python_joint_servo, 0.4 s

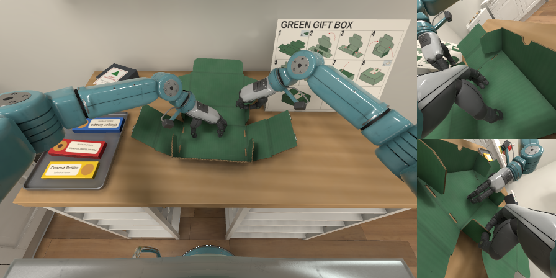R joints 63 31 -55 77 81 -64 -62, 579 -135 64, 30 -1 -96, 4 100 0, 0, tips 18 38 106, 19 51 109, 6 43 64. L joints 78 20 -91 75 99 -48 -41, 502 3 17, 0 -1 -100, -9 100 -1, 70, tips 16 -3 124, 22 -89 125, 5 -88 125. Torso joints 344. Base. Head 0 54. Camera 127 0 510, 58 0 -81, 0 -100 0
right.servo_j([1.095, 0.544, -0.963, 1.343, 1.417, -1.114, -1.089])
right.gripper.move(0.000)
right.move_thumb(0.018, 0.038, 0.106)
right.move_index(0.019, 0.051, 0.109)
right.move_middle(0.006, 0.043, 0.064)
left.servo_j([1.353, 0.356, -1.586, 1.301, 1.728, -0.831, -0.709])
left.gripper.move(0.070)
left.move_thumb(0.016, -0.003, 0.124)
left.move_index(0.022, -0.089, 0.125)
left.move_middle(0.005, -0.088, 0.125)
torso.move(0.344)
base.move(0.000, 0.000, 0.000)
head.move(0.000, 0.950)

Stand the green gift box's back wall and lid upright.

right.servo_j([0.976, 0.679, -0.967, 1.654, 1.270, -0.991, -0.956])
right.move_thumb(0.021, 0.056, 0.093)
right.move_index(0.024, 0.032, 0.093)
right.move_middle(0.006, 0.044, 0.063)
left.servo_j([1.329, 0.356, -1.588, 1.281, 1.728, -0.819, -0.734])
left.gripper.move(0.068)
left.move_thumb(0.015, -0.005, 0.125)
left.move_index(0.021, -0.089, 0.125)
left.move_middle(0.004, -0.088, 0.126)
